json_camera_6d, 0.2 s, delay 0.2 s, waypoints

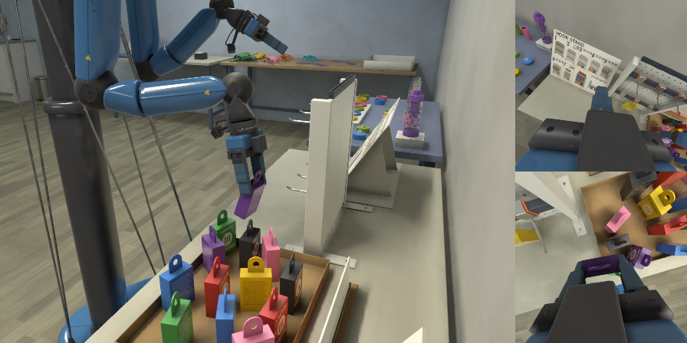R -11 31 915, 16 97 20, -49 25 -84, 60. L 76 -376 1190, 83 56 7, -12 31 -94, 0. Base. Camera 1301, 0 -93 -38
{"right": {"position": [-0.011, 0.031, 0.915], "rotation": [0.858, -0.040, -0.511, -0.486, 0.252, -0.836], "gripper": 0.060}, "left": {"position": [0.076, -0.376, 1.190], "rotation": [0.546, -0.772, -0.326, -0.125, 0.310, -0.942], "gripper": 0.000}, "base": [0.000, 0.000, 0.000]}

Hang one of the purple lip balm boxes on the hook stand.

{"right": {"position": [0.023, 0.040, 0.999], "rotation": [0.813, -0.281, -0.509, -0.415, 0.333, -0.847], "gripper": 0.054}, "left": {"position": [0.076, -0.376, 1.190], "rotation": [0.554, -0.767, -0.324, -0.125, 0.308, -0.943], "gripper": 0.000}, "base": [0.000, 0.000, 0.001]}
